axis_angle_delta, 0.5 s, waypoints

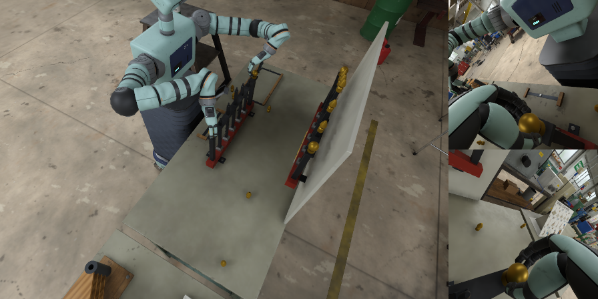R 447 -301 256, 0 0 -100, 58 -82 0, 28, tips 12 19 105, 20 59 105, 5 60 106. L 446 118 257, 0 0 -100, 49 87 0, 29, tips 13 -18 105, 20 -60 105, 6 -60 105. Base. Camera 744 -801 1015, -23 49 -84, 88 48 4

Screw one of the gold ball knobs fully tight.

right position: -0.1 -0.1 -0.1; rotation: 0.00 0.00 1.00 52.8; gripper: 3.1; thumb: 0.0 -0.1 0.0; index: 0.0 0.1 0.0; middle: 0.0 0.1 0.0
left position: -0.1 0.0 0.0; rotation: 0.00 0.00 1.00 52.5; gripper: 3.0; thumb: 0.0 0.0 0.0; index: 0.0 -0.1 0.0; middle: 0.0 -0.1 0.0
base: 0.0 0.0 0.0
